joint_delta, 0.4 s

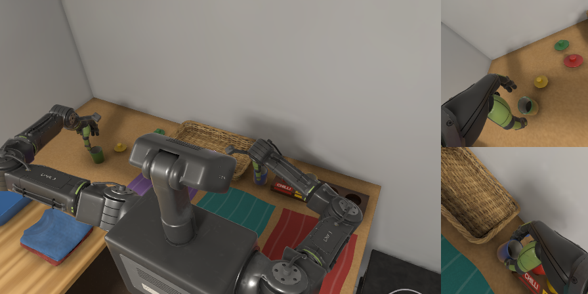R joints 73 11 -75 91 41 -81 58, 531 59 56, 1 0 -100, 96 29 1, 42, tips 15 17 125, 24 72 125, 7 74 125, -10 41 57, -21 40 52. L joints 54 111 -65 89 91 -45 17, 333 683 112, 0 0 -100, -85 -52 0, 72, tips 15 -3 124, 24 -90 126, 6 -90 125, -10 -40 66, -21 -39 60. Torso joints 331. Base. Camera -290 -307 971, 63 41 -66, 51 -86 -5

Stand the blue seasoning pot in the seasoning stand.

R551494545506550445479485t501524495i499488498m500488497r500502499l500501499 L500500500500500500500501t500500500i500500500r500500500l500500500 B500500500
